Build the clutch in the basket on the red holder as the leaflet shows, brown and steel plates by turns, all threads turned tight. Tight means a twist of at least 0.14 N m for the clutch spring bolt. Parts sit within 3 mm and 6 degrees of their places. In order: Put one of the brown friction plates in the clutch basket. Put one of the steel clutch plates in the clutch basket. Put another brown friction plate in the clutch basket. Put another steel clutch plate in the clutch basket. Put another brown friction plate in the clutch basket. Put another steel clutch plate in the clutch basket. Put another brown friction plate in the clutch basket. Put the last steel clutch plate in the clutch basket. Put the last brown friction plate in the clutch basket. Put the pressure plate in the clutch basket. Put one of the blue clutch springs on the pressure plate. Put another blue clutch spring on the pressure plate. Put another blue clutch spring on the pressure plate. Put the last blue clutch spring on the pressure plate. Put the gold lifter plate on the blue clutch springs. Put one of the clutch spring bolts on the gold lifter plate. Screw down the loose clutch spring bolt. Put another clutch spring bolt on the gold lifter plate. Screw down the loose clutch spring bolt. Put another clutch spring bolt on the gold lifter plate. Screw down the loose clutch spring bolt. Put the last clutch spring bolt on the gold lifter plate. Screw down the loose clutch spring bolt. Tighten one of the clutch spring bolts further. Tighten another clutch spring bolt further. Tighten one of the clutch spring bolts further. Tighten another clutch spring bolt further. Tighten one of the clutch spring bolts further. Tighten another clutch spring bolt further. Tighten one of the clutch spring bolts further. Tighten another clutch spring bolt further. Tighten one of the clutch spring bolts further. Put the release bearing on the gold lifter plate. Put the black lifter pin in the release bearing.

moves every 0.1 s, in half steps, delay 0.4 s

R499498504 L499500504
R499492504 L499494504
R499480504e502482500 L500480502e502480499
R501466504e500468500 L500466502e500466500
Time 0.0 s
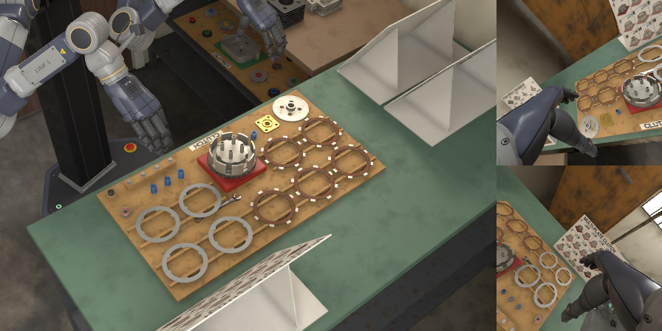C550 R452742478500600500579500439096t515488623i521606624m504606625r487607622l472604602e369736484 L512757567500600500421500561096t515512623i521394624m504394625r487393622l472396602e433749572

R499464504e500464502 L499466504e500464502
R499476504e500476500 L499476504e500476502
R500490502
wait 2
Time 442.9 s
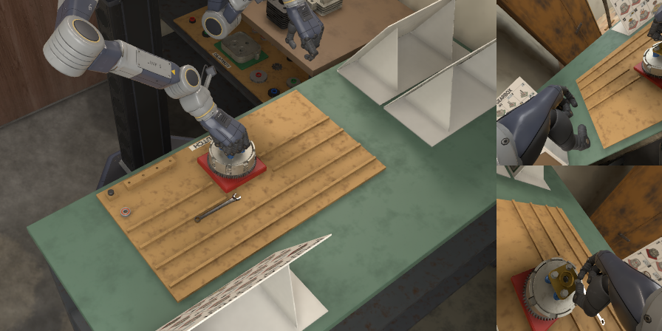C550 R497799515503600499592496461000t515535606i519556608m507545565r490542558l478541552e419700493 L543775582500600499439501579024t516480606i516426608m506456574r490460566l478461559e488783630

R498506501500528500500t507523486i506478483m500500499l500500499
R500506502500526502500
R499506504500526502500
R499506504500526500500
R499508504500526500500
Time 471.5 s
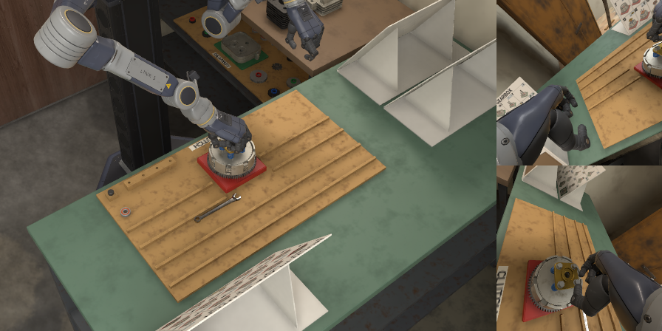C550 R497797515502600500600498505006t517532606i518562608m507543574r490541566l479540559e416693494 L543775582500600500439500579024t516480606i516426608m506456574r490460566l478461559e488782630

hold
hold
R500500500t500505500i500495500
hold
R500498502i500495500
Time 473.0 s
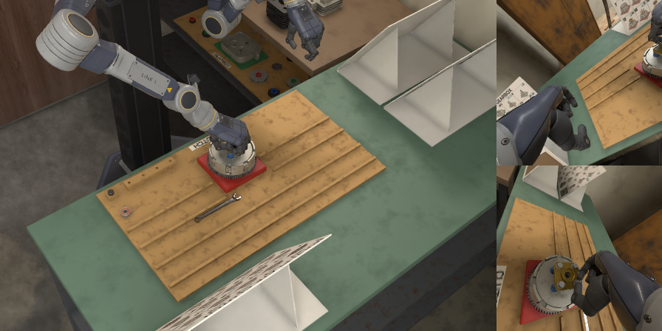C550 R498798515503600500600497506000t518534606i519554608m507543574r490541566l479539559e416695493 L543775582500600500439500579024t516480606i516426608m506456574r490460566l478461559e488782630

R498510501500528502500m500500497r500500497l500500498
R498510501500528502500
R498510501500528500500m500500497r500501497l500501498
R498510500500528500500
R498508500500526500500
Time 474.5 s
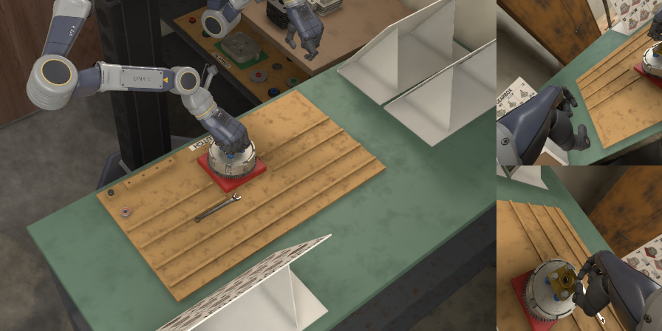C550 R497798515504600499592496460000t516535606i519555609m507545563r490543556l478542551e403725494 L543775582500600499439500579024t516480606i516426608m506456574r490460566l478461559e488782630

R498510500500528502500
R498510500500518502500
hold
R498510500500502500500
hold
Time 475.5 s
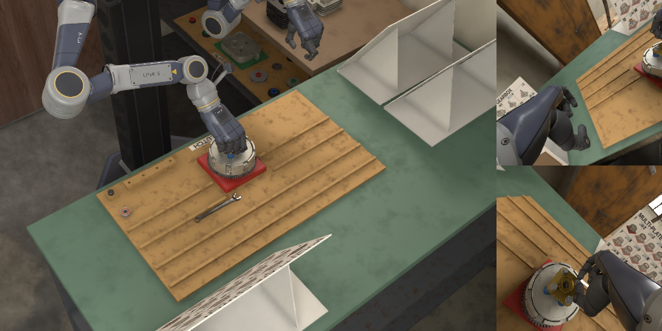C550 R497798515503600497572496431000t515535606i519556609m507545562r490543556l478542550e408734497 L543775582500600499439500579024t516480606i516426608m506456574r490460566l478461559e488782630

R500492502500484500500t500495501i499505500
R500488502500472500500t501497500i499506499m500499505r500498504l500498504
R500490502500456500500t502500500i499503499m500498507l500499503e474456488
R500494502500442500500t502501500m500499508r500498507l501498505e475436484
R500496500500442500500t502501500m500500506r500499504l501499503
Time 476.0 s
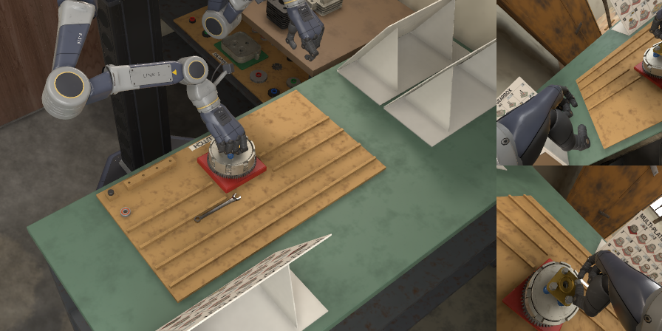C550 R497798515502600498574497433005t514532606i518559609m507545562r490543556l478542550e408734497 L543775582500600500439500579024t516480606i516426608m506456574r490460566l478461559e488782630

R500496500500452498500m500500504r500500504
R500496500500472498500r500500502l500500502
Rm499500502r500500502
Rr500500502l500500502
Rm500500501
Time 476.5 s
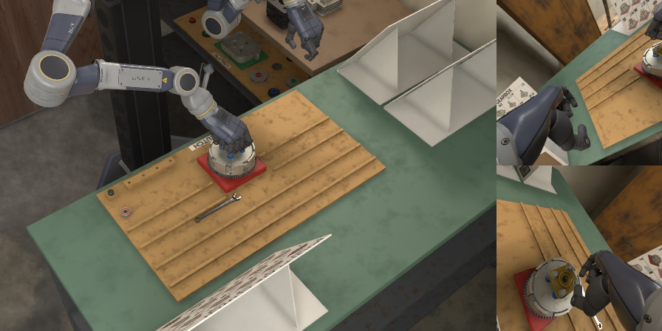C550 R497797515503600498595497469008t517531606i518563608m507543571r490541562l479539556e403720493 L543775582500600500439500579024t516480606i516426608m506456574r490460566l478461559e488782630

Ri500499500r500499501l501500502
Rt500501500
R500500502500498500500
hold
R499498504
R500496516500502500500
R503496532500504500500e510518502
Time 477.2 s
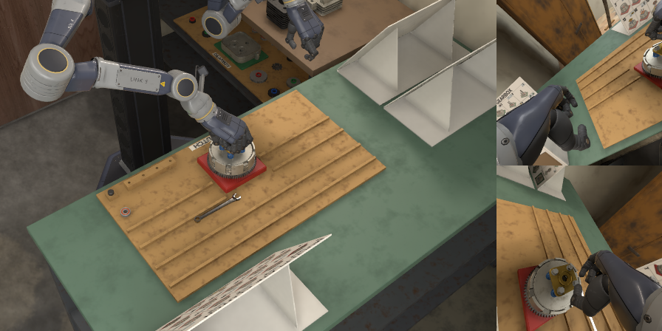C550 R497797515503600499598496481007t517531606i518563608m506543574r490540566l479539560e402716493 L543775582500600500439500579024t516480606i516426608m506456574r490460566l478461559e488782630

R505498540500504500500e516520502
R506498543500504500500
R506498543
R503500538500502500500
R501506523
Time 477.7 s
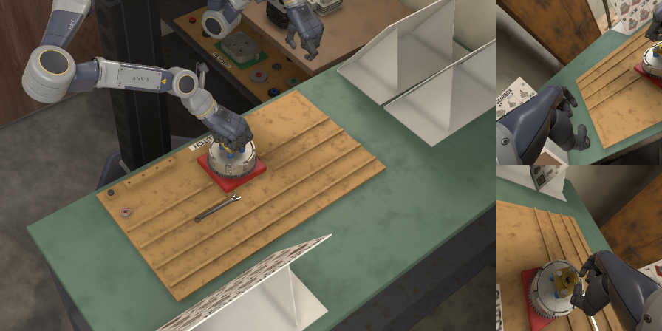C550 R497796517503600499598496481006t517532606i518562608m506543574r490540566l479539560e403717493 L543775582500600500439500579024t516480606i516426608m506456574r490460566l478461559e488782630

R500510508
R500510502
R500508502
R498504501
hold
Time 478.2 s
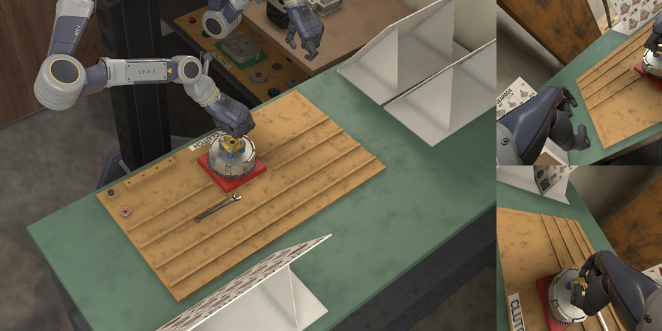C550 R499797528503600499597497478006t517532606i518562608m506543574r490540566l479539560e407723494 L543775582500600500439500579024t516480606i516426608m506456574r490460566l478461559e488782630

hold
R500500502
Rt500503500i500496500
Rt500504500i500495500
R500498500498502500500i501495500
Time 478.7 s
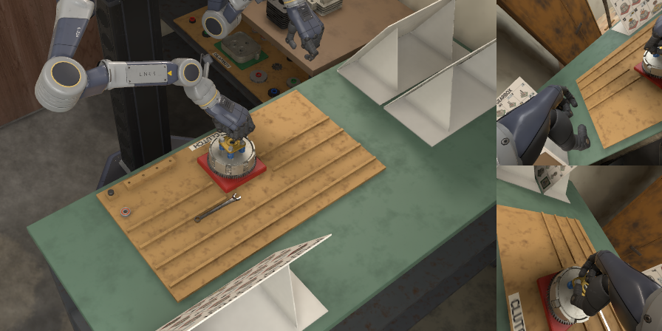C550 R499798528503600499597497478006t517532606i518562608m506543574r490540566l479539560e407725494 L543775582500600500439500579024t516480606i516426608m506456574r490460566l478461559e488782630

Rt500503500i501495500
Rt500498500i501495500
Ri500495500
Rt501503497i501496497
R498502501t501504498m500500498r500501498l500500499
R496506501500502500500t501506498i501496497l500500498
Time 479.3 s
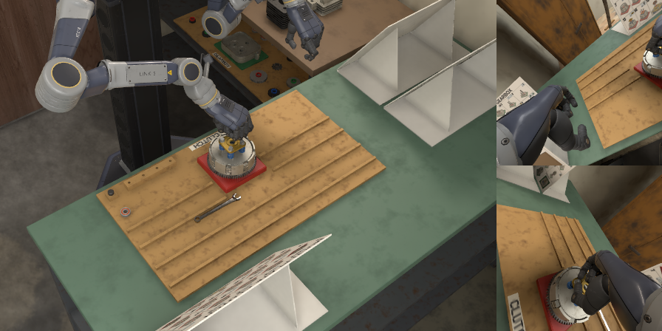C550 R499798528503600499597496477000t517535607i519557608m506543574r490540566l479539560e407725494 L543775582500600500439500579024t516480606i516426608m506456574r490460566l478461559e488782630

R498506501t500505498m500500497r500500498l500500498
R498508501500504500500t500505498i500494498r500500498l500500498
R498508501500514500500t501506497i501493497m500500498
R498508501500526500500e508532510
R498508501500532500500
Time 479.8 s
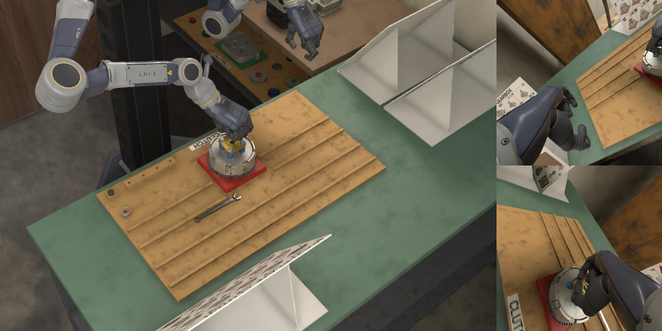C550 R499799528504600499597496476000t518534606i519555608m507543573r490541564l479539558e407726494 L543775582500600500439500579024t516480606i516426608m506456574r490460566l478461559e488782630

R498508501501532502500t501508497i501491496m500500499r500501499l500501499
R498506501501532502500
R498506501500532500500i502490494m500500499r500500498l500500499
R498506501498532500500t502509496i502489493
R498506501500532502500e527526515
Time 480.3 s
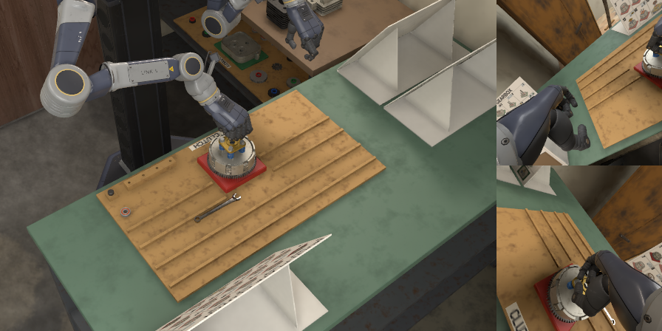C550 R499799528504600498591496458000t517535606i519555608m507543570r490541563l479539557e408732496 L543775582500600500439500579024t516480606i516426608m506456574r490460566l478461559e488782630

R499506504500532502500t502510496i499488493m500501499l501500499
R501506504500532500500t503511495
R500506502500532500500i497488492m500500499r499501499
R496506499500530502500t507512494m500500499l500501499
R495508497500518502500i501486490e519510509
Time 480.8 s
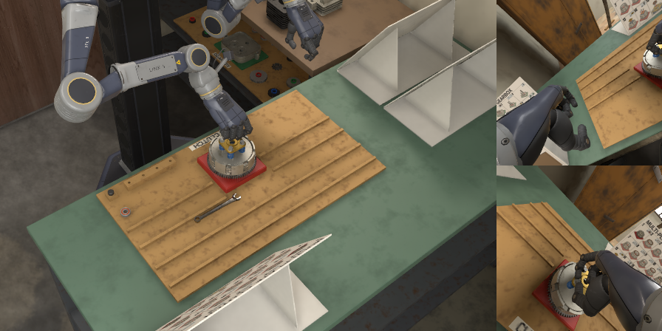C550 R498799528503600498574497433000t516535605i525554608m507543569r490541561l478540556e413740500 L543774582500600500439500579024t516480606i516426608m506456574r490460566l478461559e488782630

hold
Rt505514493i502485490m500500499r500500499
Rt505515492
R493506496t504512494i502488492
Rt502504498i501496498
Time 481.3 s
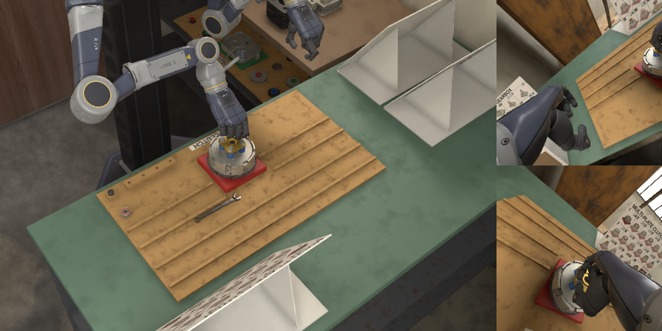C550 R499799529502600497558496419000t516535606i520555609m507544567r490542560l478541554e419746504 L543775582500600499439500579024t516480606i516426608m506456574r490460566l478461559e488782630

R493504496t500499500i500501500m500500501r500500501
R493494496t499498500i500503500
R493486496t498496501i500504500
R502482490500510500500t499495500i500504500
R512486484500520500500t500498500i499505500m500500502r500500502l500500502
R517494481500524500500t501501500m500500504r500499503l501498503
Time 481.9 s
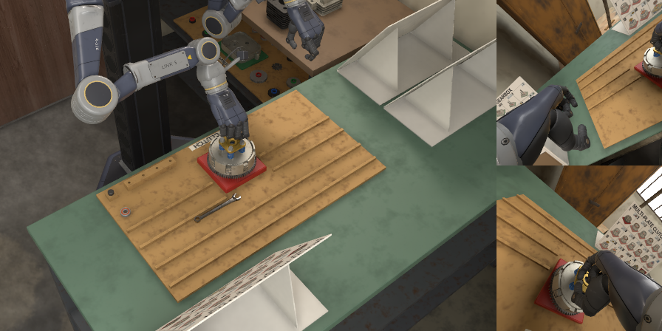C550 R499799528502600497558497419001t517534606i519556608m507544567r490541560l478541554e420745504 L543775582500600499439500579024t516480606i516426608m506456574r490460566l478461559e488782630

R515498479500524500500m500500505r500498503l500499504
R513498479498522500500m500500504r500499503l501499503e525500506
R513500480498520500500t501501500l500500502e523498506
R509504490500514500500r500500502
R500510498m500500501r500500502
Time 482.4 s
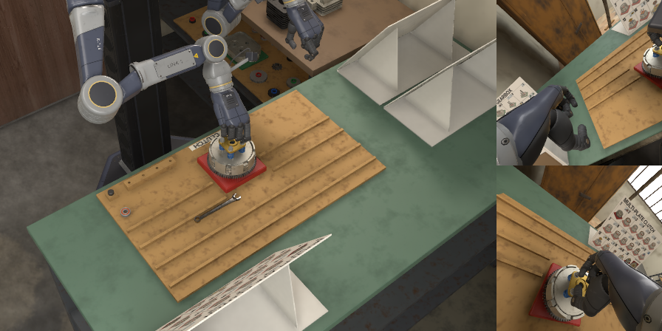C550 R501796525501600497547497412008t516530607i518562608m507544570r490541562l478540556e423746505 L543775582500600500439500579024t516480606i516426608m506456574r490460566l478461559e488782630

R498510501
R498508501
hold
hold
hold
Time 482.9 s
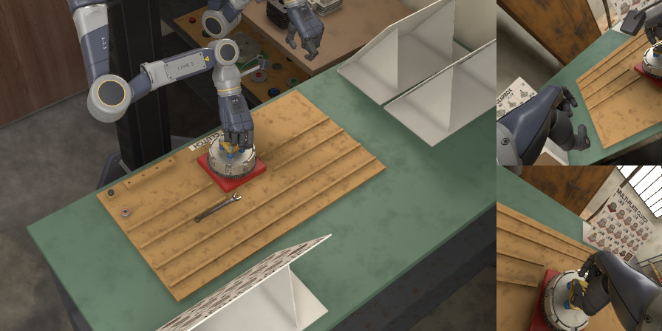C550 R504797521500600497534497406007t517532607i518563608m507544574r490540565l478539559e427747507 L543775582500600500439500579024t516480606i516426608m506456574r490460566l478461559e488782630

Rt500505500i500495500
R498500500
Ri501494500
Rt500497500i501494500
Rt500497499i501494499
Rt500502498i500496498
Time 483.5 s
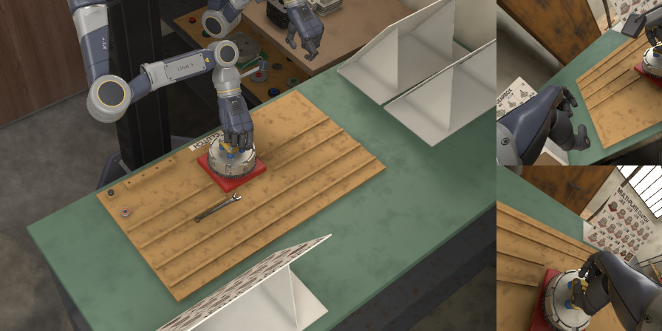C550 R504798521501600497534497406003t517534607i518560608m507544574r490540566l478539559e427747507 L543775582500600500439500579024t516480606i516426608m506456574r490460566l478461559e488782630

R500502502i500497497m500500499r500501498l501500499
R499504504t501505498i501497497m500500498
R498506501500502498500t501505498i501495497m500500497r500501498l500500498
R500506502500504498500i501494497r500500498
R500506502500514500500t501505498i501493497m500500498r500500498
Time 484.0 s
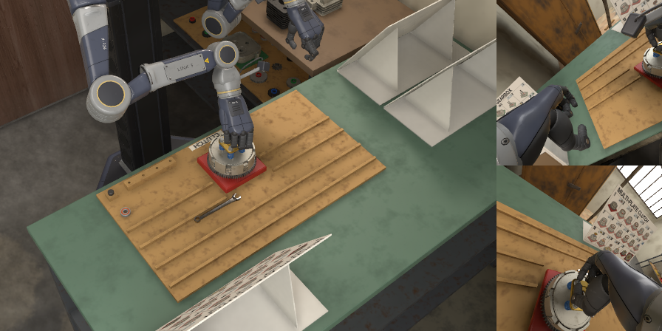C550 R504799520501600497534497406001t517533606i519554608m507544574r490540566l478539559e427747507 L543775582500600500439500579024t516480606i516426608m506456574r490460566l478461559e488782630

R498506501500526502500
R498506501500532500500t501507497i501492496m500500498r500500499l501501499
R500506502500532500500e529508517
R500506502500532500500t502508497i502491495r500501499
R500506502500532500500
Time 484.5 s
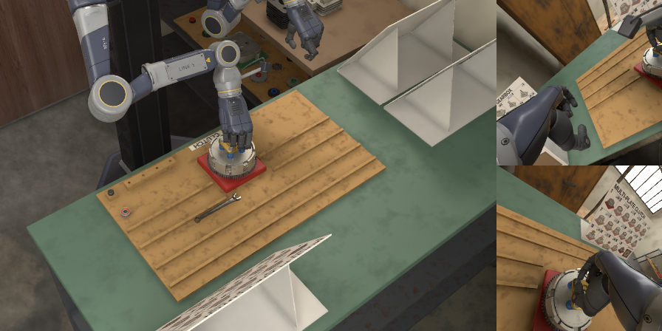C550 R504799520501600497529496404000t517534606i519555608m507544571r490541563l478539557e428748508 L543775582500600500439500579024t516480606i516426608m506456574r490460566l478461559e488782630

R498506501500532500500t503509496i502489494r500500499l500500499
R500506502500532500500
R500506502500532502500t504510496i502488493m500500499r500500499l500500499
R500506502500532500500e525502516
R500508502500532500500t505511495i503487492m500500499r500501499l500500499
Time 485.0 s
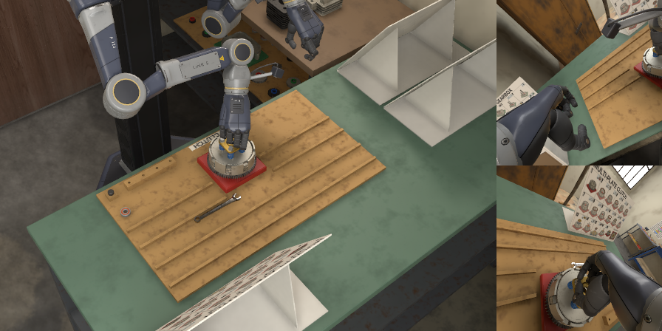C550 R504799521500600496497496400000t516535606i519556608m507544569r490541562l479540556e435751513 L543775582500600500439500579024t516480606i516426608m506456574r490460566l478461559e488782630

R500508502502530500500t505512494i503486491m500500499e525486506
R500506502502518500500e517482498
R500506500500506500500t506513494i503485491m500500499r500500499
hold
Rt506514493i503484490m500500499l500500499
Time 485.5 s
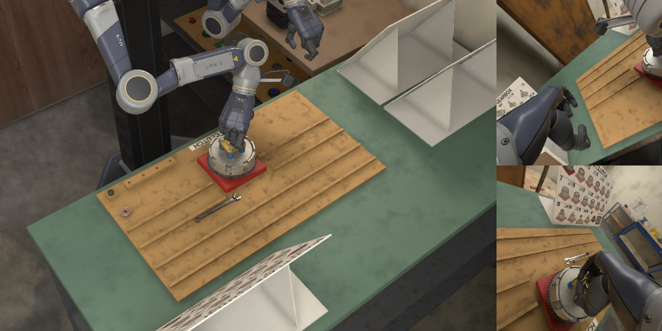C550 R503799521499600496468496405000t514535606i518556608m507544568r490542560l478540555e441752517 L543775582500600499439500579024t516480606i516426608m506456574r490460566l478461559e488782630

Rt505511495i502487493
Rt502504499i501495498
R500504500t500499500i500501500m500500501l500500501
R502498500t500497500i499502500e504488493
R500488500500494500500t500496501i499504500e506474483
R498484500500474500500t500497500i499504500e492474475
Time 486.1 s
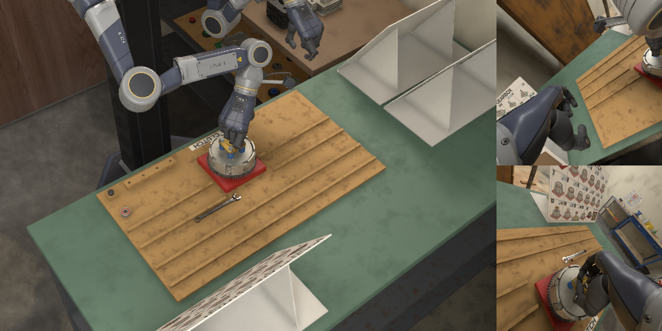C550 R503799521499600496463496407000t514535606i519556608m507544566r490542559l478540553e444749517 L543775582500600499439500579024t516480606i516426608m506456574r490460566l478461559e488782630

R498486501500454500500t501500500i499505500m500500503r500500502l500500502e473480469
R498490501500442500500t502501500m500500505r500499505e463482466
R498496500500440500500t503501500i500501499m499500505e457482465
R500498500500440500500r500499503l500500502
R500500502500444500500m500500502r500500502
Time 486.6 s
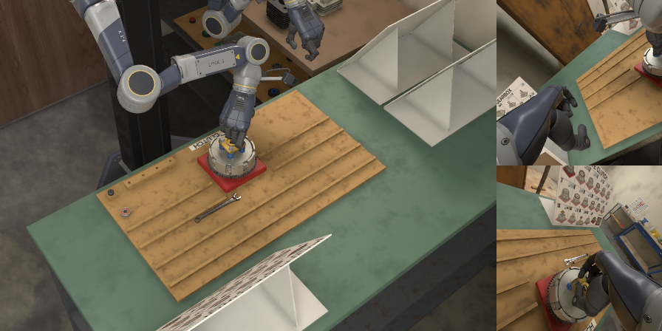C550 R504797521499600496476496403006t514531606i518560608m507544568r490542559l478540554e443745514 L543775582500600500439500579024t516480606i516426608m506456574r490460566l478461559e488782630

R498504500500466498500
R498510501m500500501l501499502
R500510502e500498498
R500508502500500500500
hold
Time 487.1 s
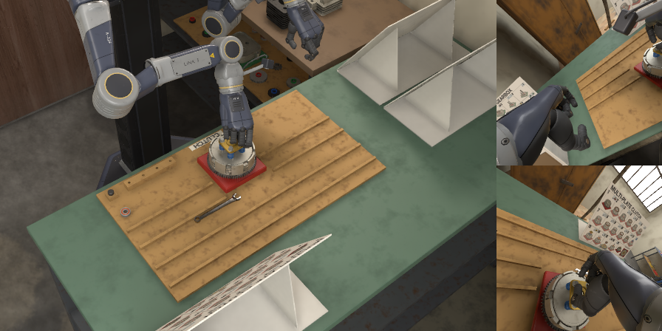C550 R504796521501600496529496405006t517532606i518562608m506544573r490540565l478540558e432741505 L543775582500600500439500579024t516480606i516426608m506456574r490460566l478461559e488782630

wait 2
Rt500505500i500495500
R498500500
Ri500495500
Rt501498500i501495500
R498498500500502500500i501495500
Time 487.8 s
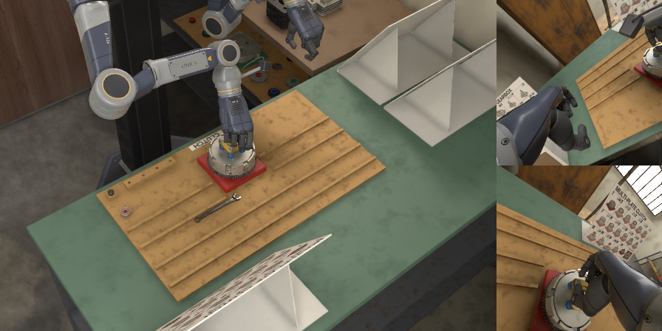C550 R504798521501600497531496405006t517532606i518562607m506544574r490541566l479539559e430740504 L543775582500600499439500579024t516480606i516426608m506456574r490460566l478461559e488782630

Ri500495500
R500502502t500504498i500497498
R497506503t501513493i502489492m500500497r500500498l500500498
R497506503500502500500t502521488i504483486r500500497
R498508501500504500500t502522486i504480484m500500497l501500497
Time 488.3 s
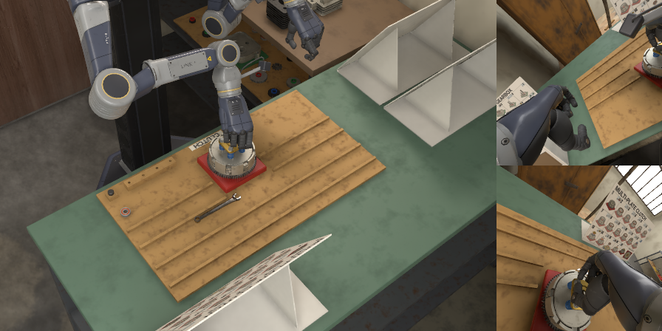C550 R504798520501600497531496405001t518533606i519555608m506544574r490541566l479539559e430741504 L543775582500600500439500579024t516480606i516426608m506456574r490460566l478461559e488782630

R500508502500514500500t502523485i504478483m500500497r500500497
R498508501500524502500m500500497l501501498
R497508503500528502500m500500497r499500497l500501498
R497508503500528500500m500500497l500500498
R498508501500530500500t504523485i505478483m500500497r500500497l500500498
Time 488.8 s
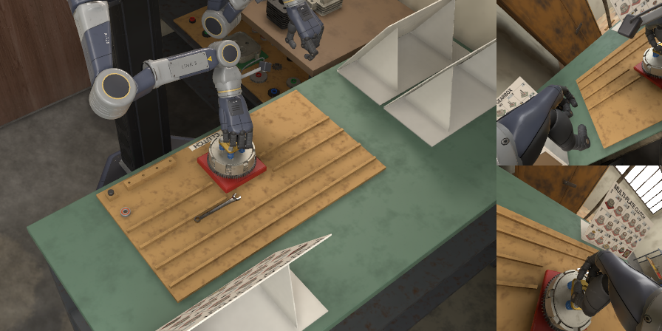C550 R504799520501600497529496404000t518534606i519555608m506544571r491541563l479539557e431741504 L543774582500600499439500579024t516480606i516426608m506456574r490460566l478461559e488782630

R498510501502528500500e523506516
R498510501502518500500m500500497r500501498l500501498e514502510
hold
R498510501500502502500
Rm500501499r500501499l500501499
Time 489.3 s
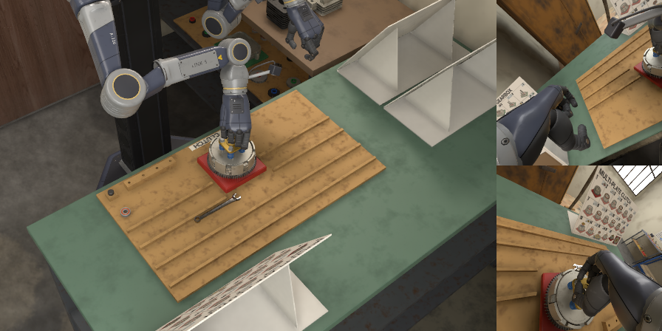C550 R504798521501600496504496400000t517535606i519555609m506544566r490540559l479540554e436745509 L543775582500600500439500579024t516480606i516426608m506456574r490460566l478461559e488782630

R498510501500502500500
R496510501500512500500
R495510503501524502500r499501499
R495510503501530502500
R495510503500530500500
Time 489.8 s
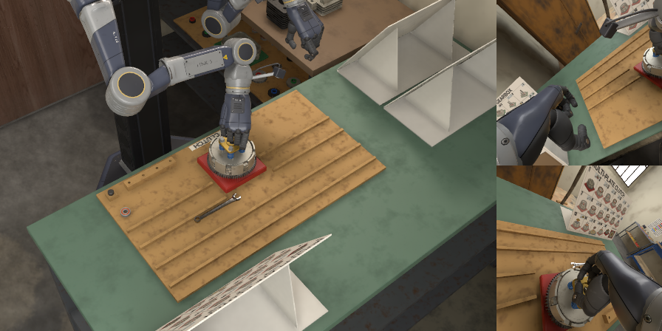C550 R504798521500600496497496400000t516535606i519555609m506544563r490541557l478541552e438744510 L543775582500600499439500579024t516480606i516426608m506456574r490460566l478461559e488782630

R495510503500530500500
R495510503501530502500
R495510503501518502500
hold
R495510503500502500500
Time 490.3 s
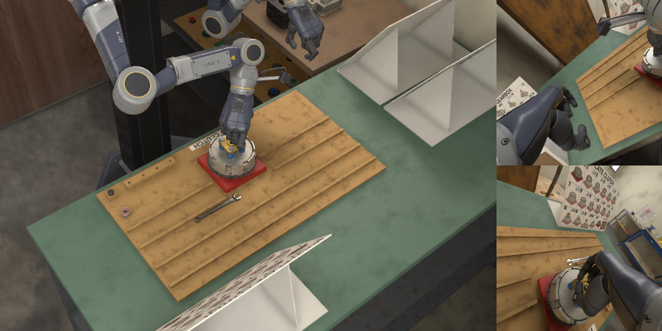C550 R504798521500600496478496403000t516535606i519555609m506545563r489543556l478542551e442746513 L543775582500600499439500579024t516480606i516426608m506456574r490460566l478461559e488782630

hold
R495510503502504500500
R495510503502516500500e511496505
R495510503500528500500e524480502
R495510503500534502500t507523484e531470501
R495510505501536502500e530468503
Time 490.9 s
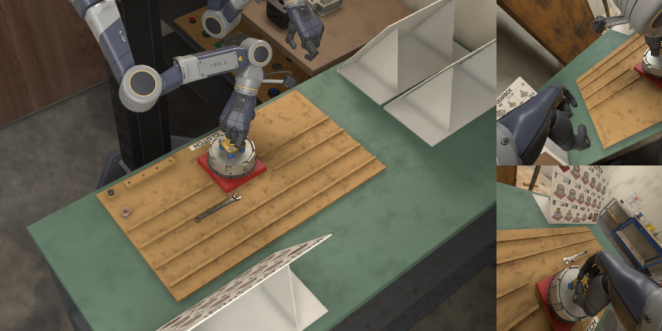C550 R504798521499600496465496406000t515535606i519556609m506545563r489543556l478542551e444747515 L543775582500600499439500579024t516480606i516426608m506456574r490460566l478461559e488782630

R495510505502536500500e528472505
R495510505502536500500e523478506
R495510505502536500500e521482507
R494510507502534500500t511523484i505478483e519486509
R494510507500522500500
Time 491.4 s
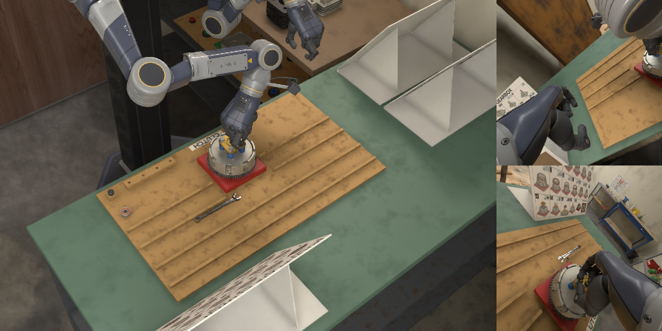C550 R504798521498600496444496417000t513535606i519556609m506545563r489543556l478542551e450741516 L543775582500600499439500579024t516480606i516426608m506456574r490460566l478461559e488782630

hold
hold
R494506507502500500500t508519488i503483488
R492504506t503507497i501493497
R494502507t499499500i500501500e502494499
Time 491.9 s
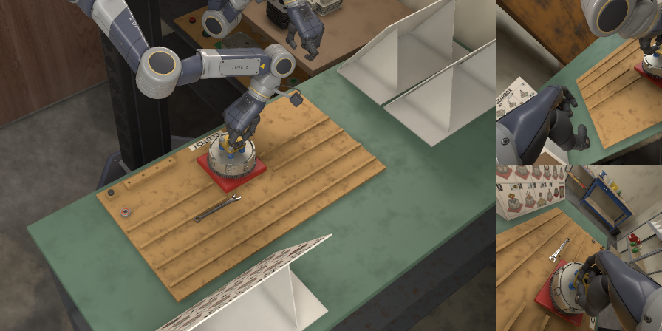C550 R504798521497600497423496437000t512535606i519556609m506545563r489543556l478542551e455736517 L543775582500600500439500579024t516480606i516426608m506456574r490460566l478461559e488782630

R494500507t499498500i499502500
Rt499496500i499504500
Rt500495500i500505500
Rt502497500i499507500m500499505r500500503l501498502
Rt503499500i499505499m500499506r500499504l501497503
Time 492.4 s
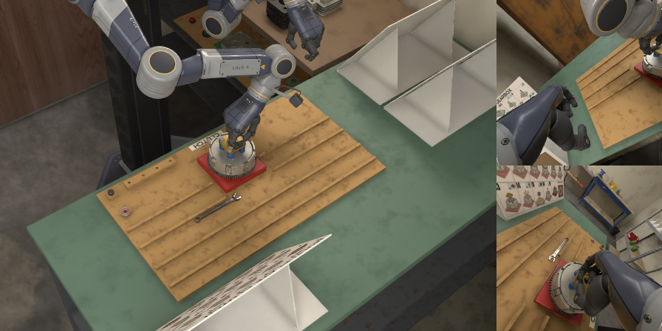C550 R504798521497600497422496437001t513534607i519556609m506545563r489543556l478542551e455735516 L543775582500600500439500579024t516480606i516426608m506456574r490460566l478461559e488782630

Rt504500500m500500506r500498507l500498505
Rm500500506r500499504l500499504
Rt502501500m500500506r500499506l501500505
Rt501503499i500497499m500500503r500499503l501500503
R498498501500498500500t500502500i500498500m500500502r500500502
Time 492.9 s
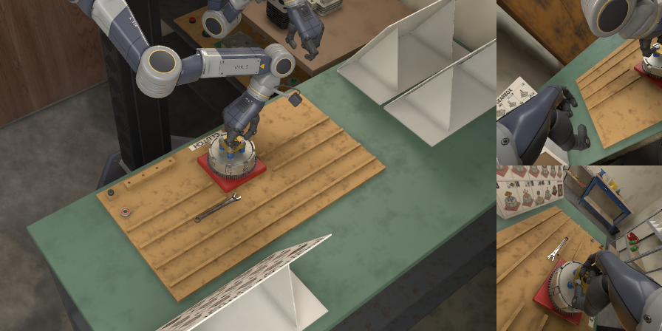C550 R503798521497600498422496437009t515530607i518564608m506544568r490542559l479539554e455735517 L543775582500600500439500579024t516480606i516426608m506456574r490460566l478461559e488782630

R498494501t501503499i501497499m499500500
R496490499500492500500t500499500i500500501m500500501e499488494
R495488503500460500500t500502499i500497499m500500499r500500499e487478478
R492488508500426500500t500499500i499500500m500500501r500500501e473478467
R489492510500410500500t500499501r500500501e464474461
